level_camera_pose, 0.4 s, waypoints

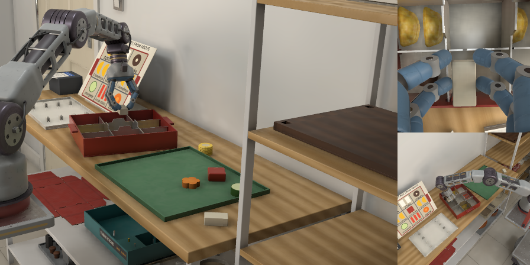R -242 557 1941, 13 94 -32, -93 1 -36, 23, tips 18 -20 145, 18 18 146, -18 22 146, -18 -21 146. Base. Camera 657, 1 31 95, 100 -4 0
R440639735513594468407501464023t500500500i500500500m500500500r500500500 B500500500

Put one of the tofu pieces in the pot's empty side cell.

R440641735513594468407501463023m500497500r500503499
